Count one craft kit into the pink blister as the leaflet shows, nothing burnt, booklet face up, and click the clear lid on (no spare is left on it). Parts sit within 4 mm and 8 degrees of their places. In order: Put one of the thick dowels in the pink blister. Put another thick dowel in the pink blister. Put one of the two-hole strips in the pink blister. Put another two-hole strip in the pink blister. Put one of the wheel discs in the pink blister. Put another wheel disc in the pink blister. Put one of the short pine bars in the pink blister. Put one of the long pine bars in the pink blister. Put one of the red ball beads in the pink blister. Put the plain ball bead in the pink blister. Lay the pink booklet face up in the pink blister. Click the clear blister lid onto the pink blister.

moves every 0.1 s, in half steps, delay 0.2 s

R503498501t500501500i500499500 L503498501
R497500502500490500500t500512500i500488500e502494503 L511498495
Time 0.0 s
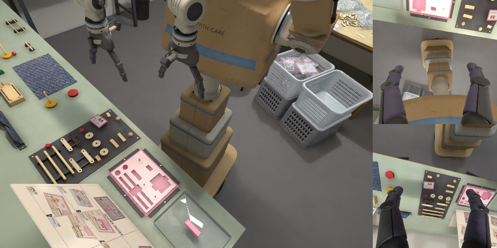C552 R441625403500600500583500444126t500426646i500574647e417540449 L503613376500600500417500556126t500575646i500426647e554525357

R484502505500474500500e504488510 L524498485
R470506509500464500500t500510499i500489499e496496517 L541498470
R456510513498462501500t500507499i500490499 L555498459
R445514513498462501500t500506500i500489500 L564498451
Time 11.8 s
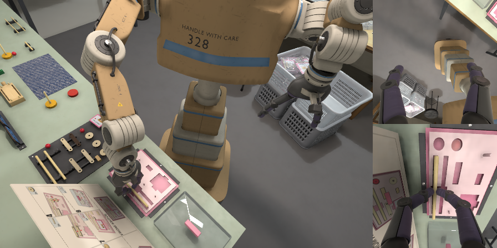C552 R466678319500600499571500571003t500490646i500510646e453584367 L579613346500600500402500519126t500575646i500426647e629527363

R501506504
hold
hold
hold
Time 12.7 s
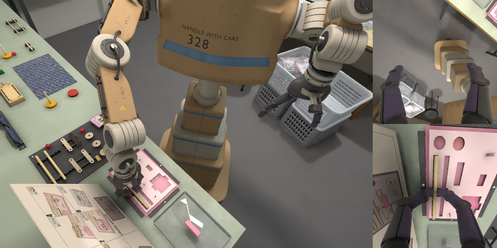C552 R466680319500600500571500571005t500489646i500511647e455586367 L579613346500600500402500519126t500575646i500426647e629527363

Ri500502500
Rt500499500
Rt500499500
hold
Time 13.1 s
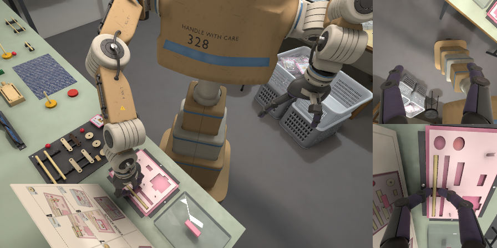C552 R465681319500600500571500571012t500485646i500514646e455586367 L579613346500600500402500519126t500575646i500426647e629527363

hold
R499480504t500498500i500502500
R495464505
R472458514t500499500
R445462524
R420474530
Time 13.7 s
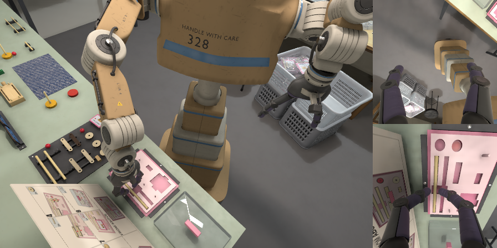C552 R463675319500600500571500571015t500484646i500515646e450581367 L579613345500600500402500519126t500575646i500426647e629527363

R404490535
R400498535
R400496535
R402496535
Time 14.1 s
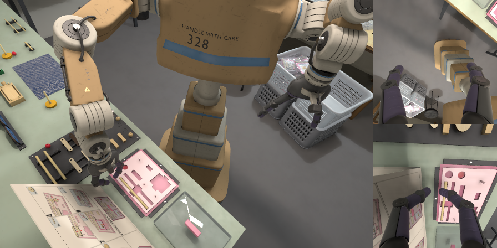C552 R444672326500600500571500571015t500484646i500516646e433578373 L578613346500600500402500519126t500575646i500426647e629527363

R402498535
R402498535
R400496535
R402496535
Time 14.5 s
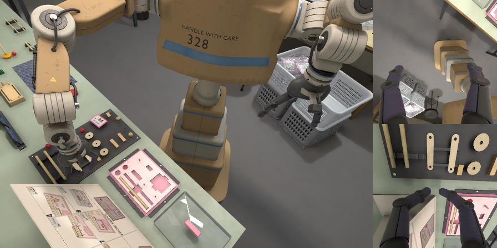C552 R422672333500600500571499571015t500484646i500516646e420577381 L578613346500600500402500519126t500575646i500426647e629527363

R406498532
R417498529
R435498524
R458500518498500502500
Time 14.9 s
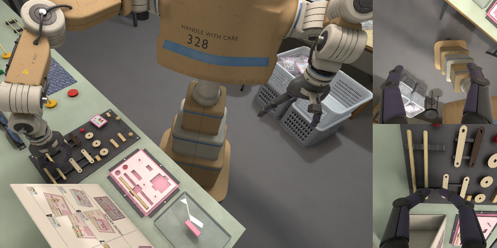C552 R401672339501600501571499571015t500484646i500516646e414577387 L578613346500600500402500519126t500575646i500426647e629527363

R475502512
R491500505
hold
hold
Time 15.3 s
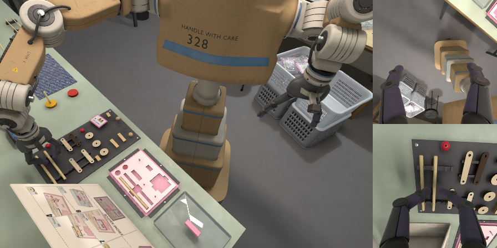C552 R394673342500600500571500571015t500484646i500516646e413578388 L578613346500600500402500519126t500575646i500426647e629527363

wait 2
R505496503
R507496503
R506496501
hold
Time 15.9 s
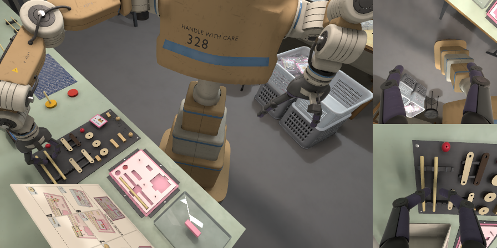C552 R395673342500600500571500571015t500484646i500516646e413578388 L578613346500600500402500519126t500575646i500426647e629527363

hold
R503508504
R503518506
R505524503500498500500
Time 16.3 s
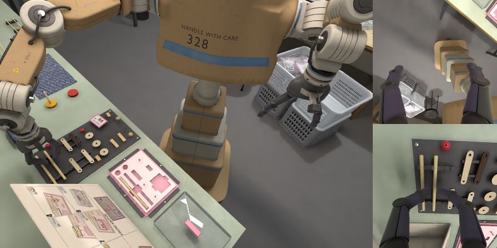C552 R395673341500600500571500571015t500484646i500516646e413578388 L578613346500600500402500519126t500575646i500426647e629527363

R504522501
R503516504500500500500
R501508504
hold
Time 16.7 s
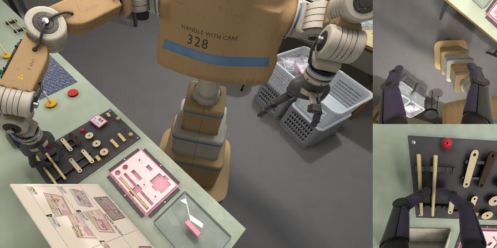C552 R395679341500600500570500571015t500484646i500516646e415583387 L578613346500600500402500519126t500575646i500426647e629527363

hold
hold
Rt500505500i500495500
hold
Rt500505500
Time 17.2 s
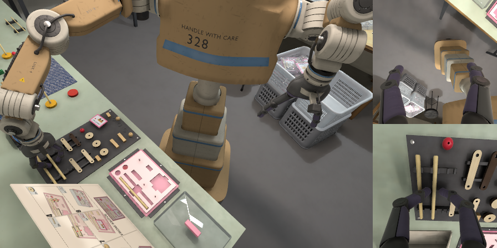C552 R395680342500600500570500571015t500484646i500516646e415583387 L578613346500600500402500519126t500575646i500426647e629527363

Rt500505500i500495500
Rt500499500i500495500
Rt500499500i500495500
Rt500504498i500496498
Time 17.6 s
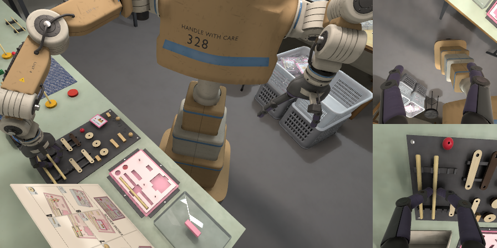C552 R395680341500600500570500571006t500489646i500511647e415583387 L578613346500600500402500519126t500575646i500426647e629527363

Rt500509497i500493496
Rt500512495i500489494
Rt500510496
hold
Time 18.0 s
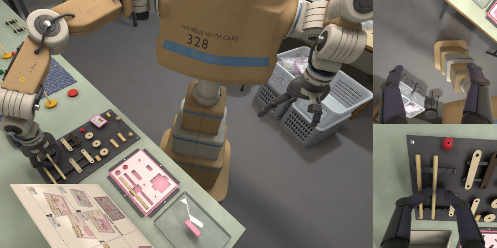C552 R395680342500600500570500571003t500489646i500509646e415583387 L578613346500600500402500519126t500575646i500426647e629527363

Ri500488495
hold
hold
R505482503
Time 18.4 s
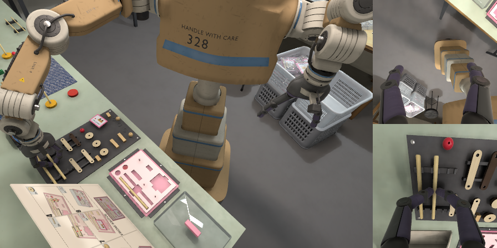C552 R395680341500600500570500571002t500490646i500509646e415583387 L578613346500600500402500519126t500575646i500426647e629527363

R510466502
R530460496
R555464490
R579476484
